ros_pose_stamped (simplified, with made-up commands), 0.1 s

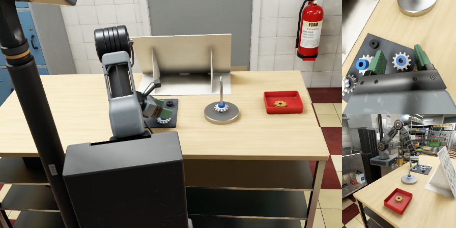R 505 -112 902, 28 -77 -57, -94 -34 -1, 68. Base. Camera -736 -67 1747, 82 -5 -57, -11 -99 -8
pose: {position: {x: 0.5054, y: -0.1121, z: 0.9025}, orientation: {x: 0.724, y: -0.512, z: 0.379, w: 0.264}}
gripper: {position: 0.0678}
base: {forward: 0.0000, left: 0.0000, turn_left: 0.000}

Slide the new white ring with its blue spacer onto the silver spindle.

pose: {position: {x: 0.5054, y: -0.1120, z: 0.8824}, orientation: {x: 0.724, y: -0.512, z: 0.379, w: 0.265}}
